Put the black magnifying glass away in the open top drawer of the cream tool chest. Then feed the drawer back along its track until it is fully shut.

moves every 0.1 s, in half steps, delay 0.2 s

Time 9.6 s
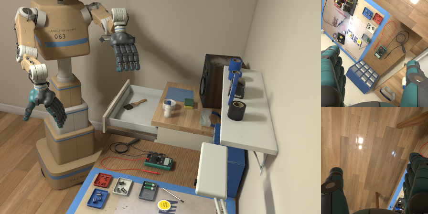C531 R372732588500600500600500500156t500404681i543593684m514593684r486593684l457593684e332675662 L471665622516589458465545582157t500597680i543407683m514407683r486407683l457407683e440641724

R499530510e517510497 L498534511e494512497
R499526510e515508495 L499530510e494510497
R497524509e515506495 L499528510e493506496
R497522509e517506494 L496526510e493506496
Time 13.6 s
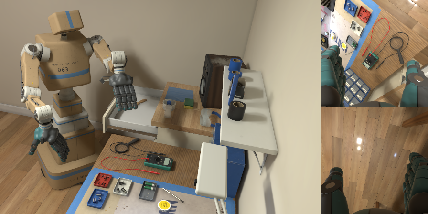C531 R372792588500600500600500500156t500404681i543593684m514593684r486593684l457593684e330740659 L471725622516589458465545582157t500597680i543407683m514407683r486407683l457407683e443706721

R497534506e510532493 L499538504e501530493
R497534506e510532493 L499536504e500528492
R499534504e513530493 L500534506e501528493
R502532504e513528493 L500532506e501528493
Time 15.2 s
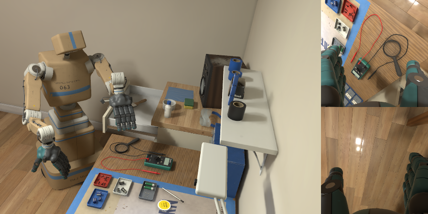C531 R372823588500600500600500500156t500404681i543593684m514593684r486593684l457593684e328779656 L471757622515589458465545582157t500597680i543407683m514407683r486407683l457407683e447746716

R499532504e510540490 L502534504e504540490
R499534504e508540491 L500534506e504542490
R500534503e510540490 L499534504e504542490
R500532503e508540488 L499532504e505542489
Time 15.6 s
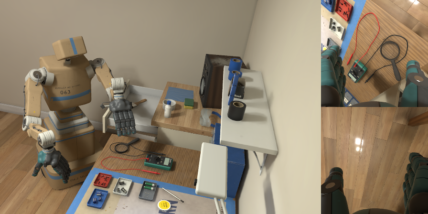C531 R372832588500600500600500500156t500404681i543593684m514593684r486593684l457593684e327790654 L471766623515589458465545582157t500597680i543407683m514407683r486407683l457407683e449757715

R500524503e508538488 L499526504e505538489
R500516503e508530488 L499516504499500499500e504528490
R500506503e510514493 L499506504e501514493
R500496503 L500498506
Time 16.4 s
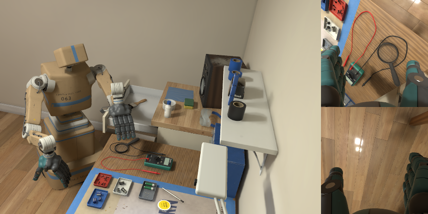C531 R372838588500600500600500500156t500404681i543593684m514593684r486593684l457593684e326800652 L471772623516589457465545582157t500597680i543407683m514407683r486407683l457407683e451767712

L499510507507500504500
L495520511516500507500
L493526516520498508500
L492532520526498508500
L492538520529500510500
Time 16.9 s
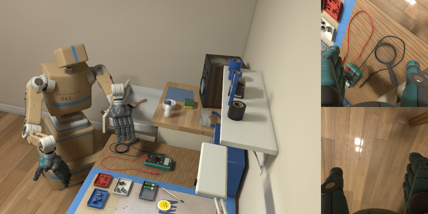C531 R372838588500600500600500500156t500404681i543593684m514593684r486593684l457593684e326800652 L470775624513593464464538585157t500597680i543407683m514407683r486407683l457407683e450763712

L491540522529500510500
L491542524526500511500
L492538523522500509500
L495530520514500505500
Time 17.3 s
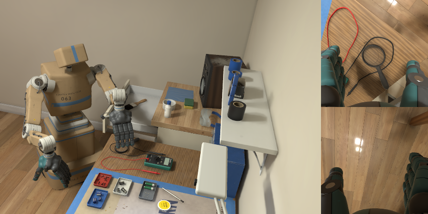C531 R372838588500600500600500500156t500404681i543593684m514593684r486593684l457593684e326800652 L468785628504599488461513591157t500597680i543407683m514407683r486407683l457407683e446754710

L493520519510500504500
L495510514
L496500513500500500500
hold
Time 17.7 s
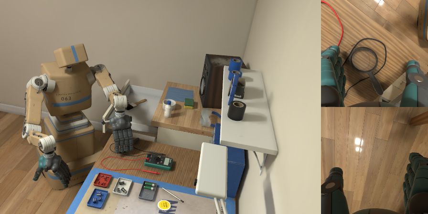C531 R372838588500600500600500500156t500404681i543593684m514593684r486593684l457593684e326800652 L468791630501600497461503592157t500597680i543407683m514407683r486407683l457407683e444748709

hold
hold
L498504511
L498508511
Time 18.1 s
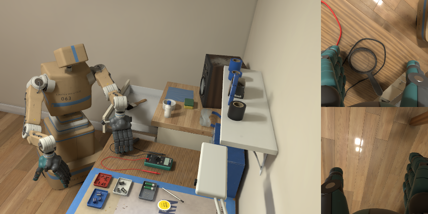C531 R372838588500600500600500500156t500404681i543593684m514593684r486593684l457593684e326800652 L468791630501600497461503592157t500597680i543407683m514407683r486407683l457407683e444749709

L498510511
L496508510
L496510510
L498510511
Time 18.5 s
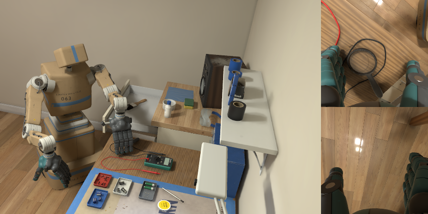C531 R372838588500600500600500500156t500404681i543593684m514593684r486593684l457593684e326800652 L468793630501600497461503592157t500597680i543407683m514407683r486407683l457407683e445751709

L499510510
L499508510
L498508511
L498510511
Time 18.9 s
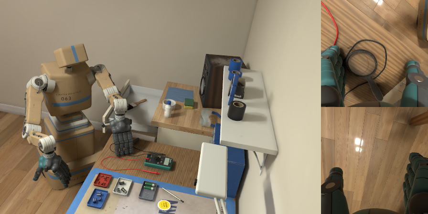C531 R372838588500600500600500500156t500404681i543593684m514593684r486593684l457593684e326800652 L468795630501600497461503592157t500597680i543407683m514407683r486407683l457407683e445754709

L498496511
hold
hold
hold
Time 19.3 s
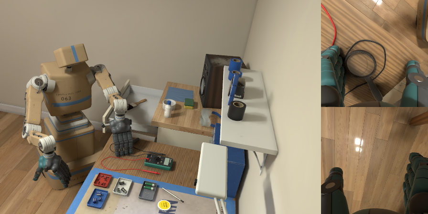C531 R372838588500600500600500500156t500404681i543593684m514593684r486593684l457593684e326800652 L468795630501600497461503592157t500597680i543407683m514407683r486407683l457407683e445754709

hold
hold
hold
Lt500497500i500503500m500503500r500503500l500503500
Lt500491500i500508500m500508500r500508500l500508500
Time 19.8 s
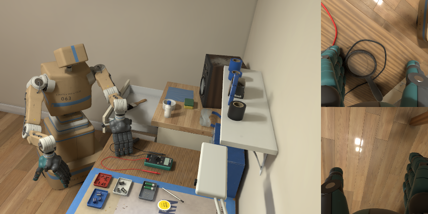C531 R372838588500600500600500500156t500404681i543593684m514593684r486593684l457593684e326800652 L468795630501600497461503592157t500597680i543407683m514407683r486407683l457407683e445754709

Lt500488500i500512500m500512500r500512500l500512500
Lt500488500i500511500m500511500r500511500l500511500
Lt500489500i500511500m500511500r500511500l500511500
Lt500489500i500511500m500511500r500511500l500511500
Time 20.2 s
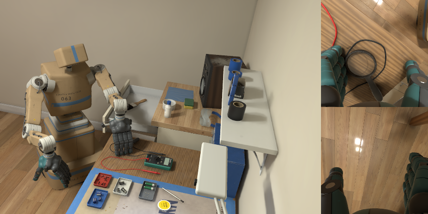C531 R372838588500600500600500500156t500404681i543593684m514593684r486593684l457593684e326800652 L468795630501600497461503592147t500589681i543416684m514416684r486416684l457416684e445754709

Lt500489500i500511500m500511500r500511500l500511500
Lt500489500i500511500m500511500r500511500l500511500
Lt500489500i500510500m500510500r500510500l500510500
Lt500490500i500504500m500504500r500504500l500504500
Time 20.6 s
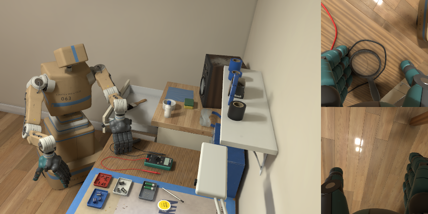C531 R372838588500600500600500500156t500404681i543593684m514593684r486593684l457593684e326800652 L468795630501600497461503592121t500576681i543430684m514430684r486430684l457430684e445754709

Lt500496500i500504500m500504500r500504500l500504500
Lt500496500r500499500
Lt500498500i500501500m500501500r500501500l500501500
Lt500489501i500503500m500503500r500503500l500503500
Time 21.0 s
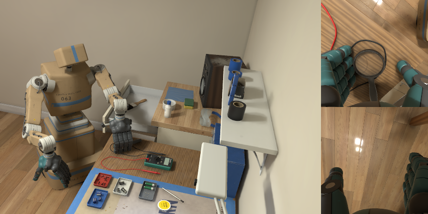C531 R372838588500600500600500500156t500404681i543593684m514593684r486593684l457593684e326800652 L468795630501600497461503592110t500570681i543435684m514435684r486435684l457435684e445754709

Lt500480500i500507500m500507500r500507500l500507500
Lt500475500i500509500m500509500r500509500l500509500
Lt500483500i500506500m500506500r500506500l500506500
Lt500508500i500496500m500496500r500496500l500496500
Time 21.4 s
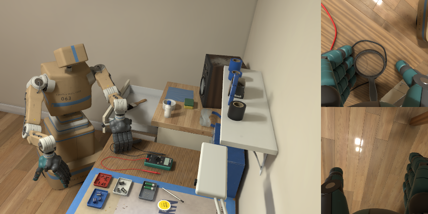C531 R372838588500600500600500500156t500404681i543593684m514593684r486593684l457593684e326800652 L468795631501600497461503592098t500562681i543439684m514439684r486439684l457439684e445753709

L497502509t500516499r500493500
Lt500519499
Lt500517498r500497500
Lr500499500
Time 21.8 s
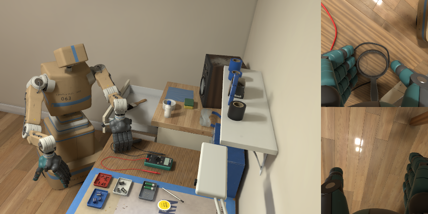C531 R372838588500600500600500500156t500404681i543593684m514593684r486593684l457593684e326800652 L468795631501600497461503592100t500563681i543437684m514437684r486437684l457437684e445754709

L496500510t500508499
hold
Lt500502500
L499498510t500499500
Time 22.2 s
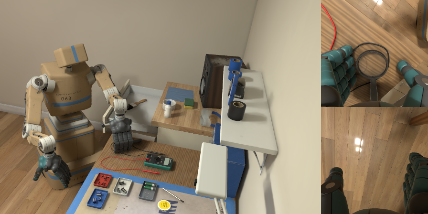C531 R372838588500600500600500500156t500404681i543593684m514593684r486593684l457593684e326800652 L467795631501600497461503592111t500574679i543437684m514437684r486437684l457437684e445756709

L498498511t500497500
Lt500496501
Lt500495501
Lt500494501
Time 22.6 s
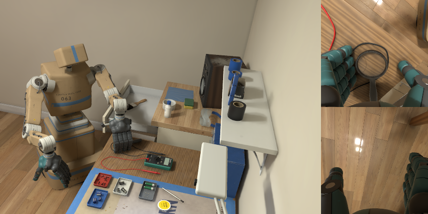C531 R372838588500600500600500500156t500404681i543593684m514593684r486593684l457593684e326800652 L467795631501600497461503592111t500573679i543437684m514437684r486437684l457437684e446757709

Lt500494501
Lt500494501
Lt500494501
Lt500496501i500501500r500501500
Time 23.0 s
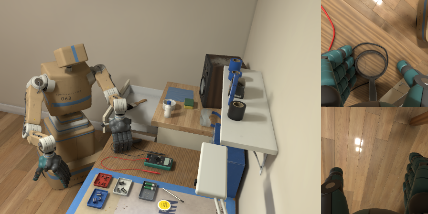C531 R372838588500600500600500500156t500404681i543593684m514593684r486593684l457593684e326800652 L467795631501600497461503592107t500570680i543437684m514437684r486437684l457437684e445756709

Lt500493500i500506500m500506500r500506500l500506500
L499500507t500488500i500511500m500511500r500511500l500511500
L499500507500500500500i500511500m500511500r500511500l500511500
L499502507t500488500i500511500m500511500r500497500l500511500
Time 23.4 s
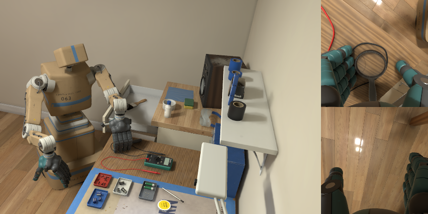C531 R372838588500600500600500500156t500404681i543593684m514593684r486593684l457593684e326800652 L467795632501600498461502592102t500567680i543439684m514439684r486439684l457439684e445756709

L499502507500500500500t500488500i500512500m500512500l500512500
L499502507500500500500t500488500i500512500m500512500l500512500
Lt500488500
L499502510t500499500i500501499m500501499r500501499l500501499
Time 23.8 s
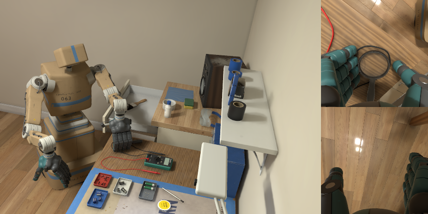C531 R372838588500600500600500500156t500404681i543593684m514593684r486593684l457593684e326800652 L467795631500600499461501592080t500556680i543450684m514450684r486450684l457450684e444752709

Lt500488499i500505499m500505499r500505499l500505499
Lt500477496i500509498m500509498r500509498l500509498
Lt500470494i500513498m500513498r500513498l500513498
hold
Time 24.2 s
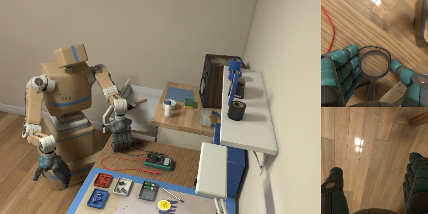C531 R372838588500600500600500500156t500404681i543593684m514593684r486593684l457593684e326800652 L467795631500600499461500592078t500554680i543451684m514451684r486451684l457451684e444752709

Lt500469494i500514498m500515498r500515498l500514498
hold
L499494507
L500480503496500499500
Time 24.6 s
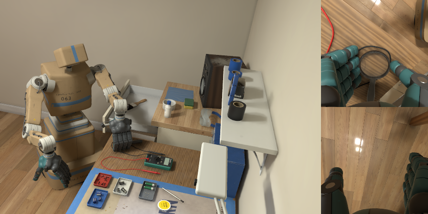C531 R372838588500600500600500500156t500404681i543593684m514593684r486593684l457593684e326800652 L467795631500600499461500592075t500552680i543451683m514451683r486451683l457451683e444753709

L501464499491500497500
R499494504 L501454496486500495500
L503454491481500493500
L505460486474500492500
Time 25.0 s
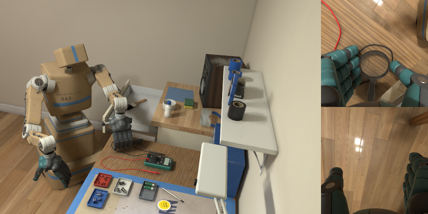C531 R372838588500600500600500500156t500404681i543593684m514593684r486593684l457593684e326800652 L468789629502600494461506592075t500552680i543451683m514451683r486451683l457451683e445750709

L507458481473500491500
L507458481473500491500
L507454481473500491500
L508460483474500492500
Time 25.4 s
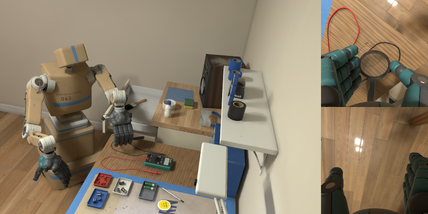C531 R372838588500600500600500500156t500404681i543593684m514593684r486593684l457593684e326800652 L470780624509596474462527588075t500552680i543451683m514451683r486451683l457451683e448759710

L508466486479500494500
L505472489483500495500
L503478494489500495500
hold
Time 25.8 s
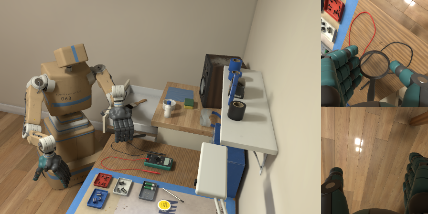C531 R372838588500600500600500500156t500404681i543593684m514593684r486593684l457593684e326800652 L471773619514590458464544582075t500552680i543451683m514451683r486451683l457451683e450763712

hold
hold
hold
hold
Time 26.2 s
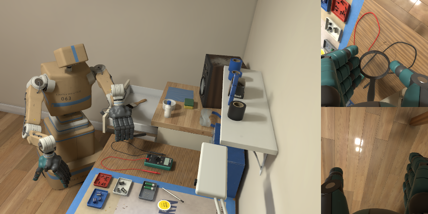C531 R372838588500600500600500500156t500404681i543593684m514593684r486593684l457593684e326800652 L471772619515589457464545582075t500552680i543451683m514451683r486451683l457451683e450763712

L500494506
hold
hold
hold
hold
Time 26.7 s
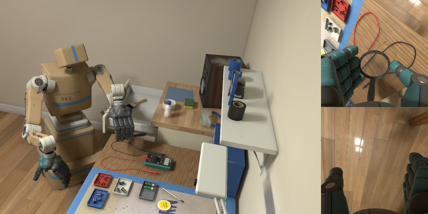C531 R372838588500600500600500500156t500404681i543593684m514593684r486593684l457593684e326800652 L472772619515589457464545582075t500552680i543451683m514451683r486451683l457451683e450763712

R500494503 L500494506
R500486503e511486500 L500488506e497484500
R500476503e513474501 L499478504e496470502
R500466503e513462504 L497466506e493458504
R500462503e514452505 L497460506e492448506
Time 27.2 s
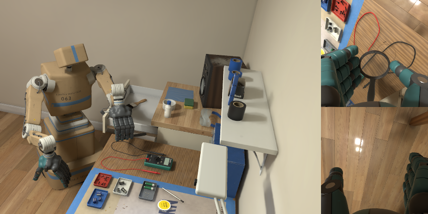C531 R372836588500600500600500500156t500404681i543593684m514593684r486593684l457593684e326798652 L472770619515589457464545582075t500552680i543451683m514451683r486451683l457451683e450761712

R500454503e514446505 L500454506e490442507
R500448503499500499500e513444504 L500450506e492436506
R500450503e513444504 L500450506e490436507
R499458504e514446505 L499456504e490442507
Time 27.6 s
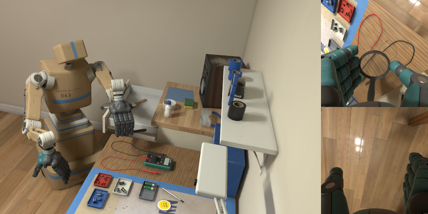C531 R372828588500600500600500500156t500404681i543593684m514593684r486593684l457593684e327788653 L471762619515589457464545582075t500552680i543451683m514451683r486451683l457452683e448750713

R499460504e516446507 L499460504e489446506
R500458503e514444505 L500460506e490444507
R500454503e516442504 L500456506499500499500e490440507
R500456506e514442505 L499458507e489442506
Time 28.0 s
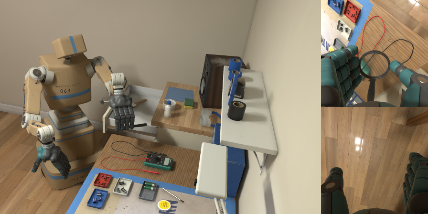C531 R372818588500600500600500500156t500404681i543593684m514593684r486593684l457593684e327778654 L471751619515589457464545582075t500552680i543451683m514451683r486451683l457452683e447738715

R499456504e514440505 L497458506e489436506
R499454504e516438504 L497454506e489432506
R500452503e516436504 L497452506e489430506
R502454504e516438504 L499454507e489432506
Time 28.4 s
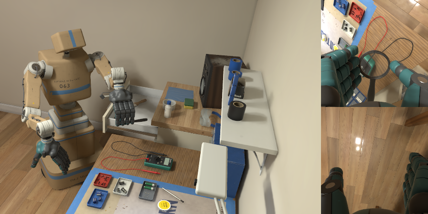C531 R372809588500600500600500500156t500404681i543593684m514593684r486593684l457593684e328767656 L471742619515589457464545582075t500552680i543451683m514451683r486451683l457452683e445727717

R500454506e516438504 L499456507e489432506
R499452504e516436504 L499456507e489430506
R499450504e516434504 L499452507e489426506
R499452504e517434502 L500454508e489426506
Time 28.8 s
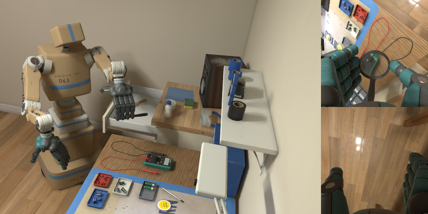C531 R372799588500600500600500500156t500404681i543593684m514593684r486593684l457593684e329755657 L471733619515589457464545582075t500552680i543451683m514451683r486451683l457451683e443715718

R499454504e517434502 L500454508e487424505
R500454506e517434502 L497456509e487426505
R500452506e517432502 L497454509e487424505
R500452506500500500500e517432502 L499454510500500500500e487422505
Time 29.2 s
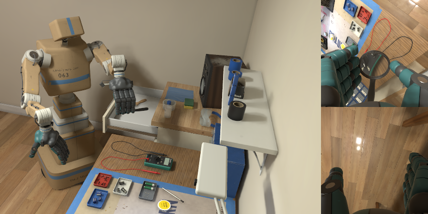C531 R372791588500600500600500500156t500404681i543593684m514593684r486593684l457593684e329744658 L471725619515589457464545582075t500552680i543451683m514451683r486451683l457451683e442703720

R500454506e517434502 L499456510e487424505
R499454507e516434501 L499456510e487424505
R497454506e516434501 L498456511e487424505
R497452506e516432501 L498456511e487424505
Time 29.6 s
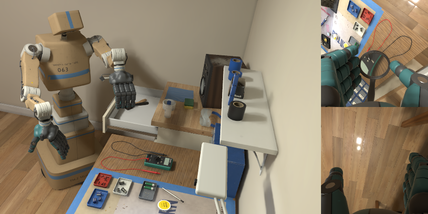C531 R372782588500600500600500500156t500404681i543593684m514593684r486593684l457593684e330733659 L471715619515589458464545582075t500552680i543451683m514451683r486451683l457452683e440690721

R499456507e517432502 L498460511e486426503
R500460506e518434501 L498464511e489432503
R497468506e518440501 L496472513500500500500e490442502
R497476506500500500500e517452499 L496480513
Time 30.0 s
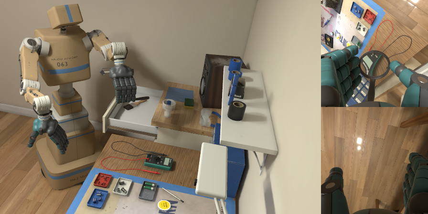C531 R372772588500600500600500500156t500404681i543593684m514593684r486593684l457593684e330722660 L471706619515589458464545582075t500552680i543451683m514451683r486451683l457451683e439678722

R499486507 L496488513
hold
hold
hold
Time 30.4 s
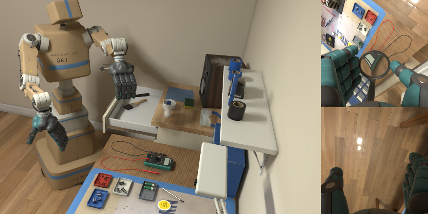C531 R372770589500600500600500500156t500404681i543593684m514593684r486593684l457593684e330718660 L471704619515590458464544582075t500552680i543451683m514451683r486451683l457452683e439675722

L498496514
hold
hold
R500492506
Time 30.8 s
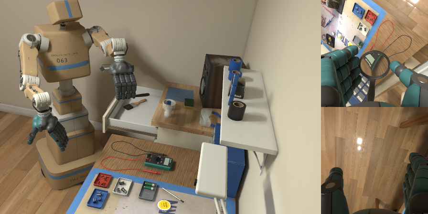C531 R372770589500600500600500500156t500404681i543593684m514593684r486593684l457593684e330718660 L471703619515590458464544582075t500552680i543451683m514451683r486451683l457451683e439675722

R500488506e517468497 L496498513e493476499
R499482507e518464495
R499478507e516462498 Le493480499
R499478507e516460498 L496500513e494478500
R497474506e517452499 Le494476500
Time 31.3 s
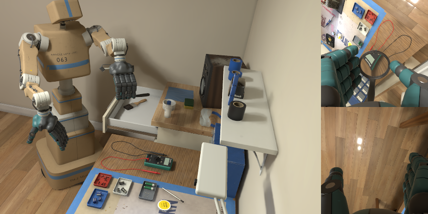C531 R372767588500600500600500500156t500404681i543593684m514593684r486593684l457593684e330716660 L471703619515590458464544582075t500552680i543451683m514451683r486451683l457452683e439675722

R497470506e517450499 L498496511e494474500
R497472509e517452499 Le494476500
R499466507e518446498 Le494474500
R500462506e518442498 L497496509e494472500
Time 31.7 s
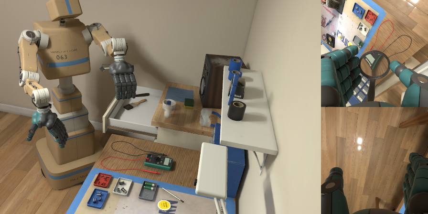C531 R372763588500600500600500500156t500404681i543593684m514593684r486593684l457593684e330709661 L471704619515590458464544582075t500552680i543451683m514451683r486451683l457451683e439675722

R500460508e518440498 Le494470500
R500458508e517438499 Le494468500
R499456507e517434499 Le494468500
R497456509e518432498 Le496466502
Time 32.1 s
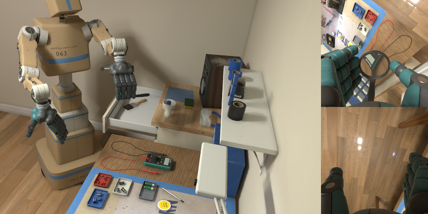C531 R372755588500600500600500500156t500404681i543593684m514593684r486593684l457593684e331701661 L471704619515590458464544582075t500552680i543451683m514451683r486451683l457452683e439673723

R499452507e517430499 Le494464500
R499452507e518430498 Le494462500
R497450509e517430497 Le494462500
R497450509e517430497 Le494460500
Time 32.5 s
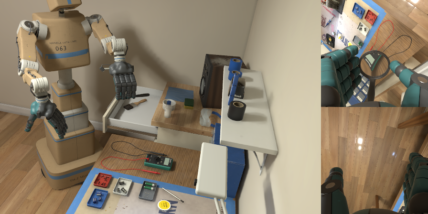C531 R372745588500600500600500500156t500404681i543593684m514593684r486593684l457593684e331691661 L471704619515589458464545582075t500552680i543451683m514451683r486451683l457452683e439670724

R497450509e518428498 Le494458500
R497450509e518428498 Le494456500
R499450507e518428498 Le496456499
R499452507e518428498 Le494456497
